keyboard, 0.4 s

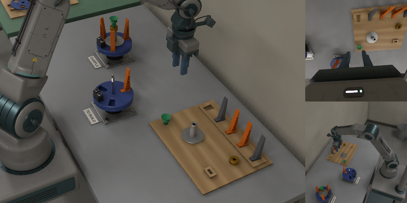R 116 892 1146, -1 100 0, 48 0 -88, 36. Base. Camera 1113, 2 67 74, 100 -4 0

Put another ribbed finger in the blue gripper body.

> d92 f22 s34
